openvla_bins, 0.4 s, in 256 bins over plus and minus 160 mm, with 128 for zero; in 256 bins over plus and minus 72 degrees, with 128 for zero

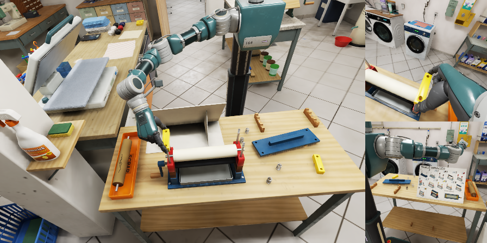R -64 67 692, 51 59 63, 5 71 -70, 59, tips 15 -4 125, 15 96 126, 6 45 62, -10 42 56, -22 41 51. Base. Camera 1630, -10 -70 -71

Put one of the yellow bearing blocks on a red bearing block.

129 134 133 128 128 128 118 127 128 128 128 128 128 128 128 128 128 128 128 128 128 128 128 128 128
